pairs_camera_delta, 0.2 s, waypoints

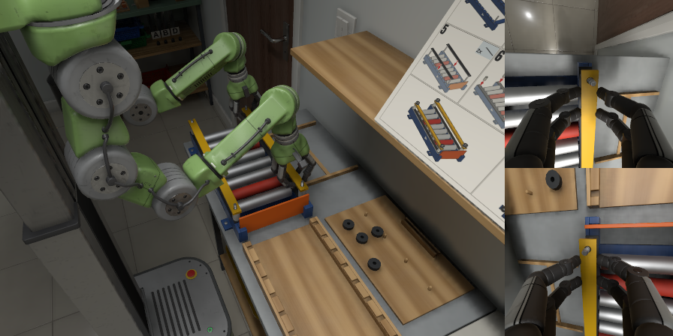R 117 24 1003, 22 66 72, -90 43 -11, 19, tips 18 -18 146, 18 18 147, -18 18 146, -18 -18 146. L -8 -178 1227, 23 66 72, 90 -43 11, 19, tips 18 18 146, 18 -17 146, -18 -18 146, -18 18 146. Base. Camera 799, -5 -73 -68

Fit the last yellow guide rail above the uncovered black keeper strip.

R: position x=+0 y=+0 z=+0 rotation rx=+0.1 ry=-0.1 rz=+0.1 grip=+2 thumb thumb_x=+0 thumb_y=-1 thumb_z=+0 index index_x=+0 index_y=+1 index_z=+0 middle middle_x=+0 middle_y=+1 middle_z=+0 ring ring_x=+0 ring_y=-1 ring_z=+0 | L: position x=+0 y=+0 z=+0 rotation rx=+0.0 ry=+0.0 rz=+0.0 grip=+2 thumb thumb_x=+0 thumb_y=+1 thumb_z=+0 index index_x=+0 index_y=-2 index_z=+0 middle middle_x=+0 middle_y=-2 middle_z=+0 ring ring_x=+0 ring_y=+1 ring_z=+0 | base forward=+0 left=+0 turn_left=+0.0
